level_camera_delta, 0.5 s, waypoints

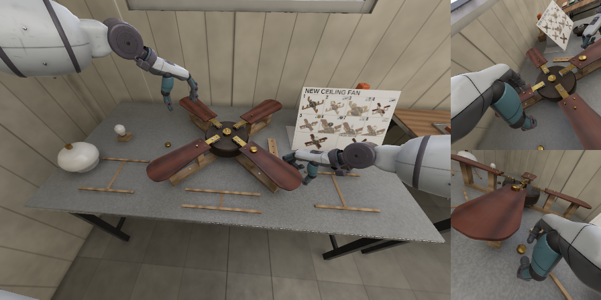R 288 584 379, -23 97 -11, -57 -5 82, 23, tips 24 28 134, 25 89 135, 9 54 93. L -169 343 560, 0 100 0, -76 0 -65, 78, tips 21 -9 153, 30 -107 155, 6 -108 154. Base. Camera 619, 0 75 67, 100 0 0

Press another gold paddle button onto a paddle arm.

R482516506500503500501t500500500i500501500m500500500 L500501501501501499499t500500500i500501500m500500500 B500500500
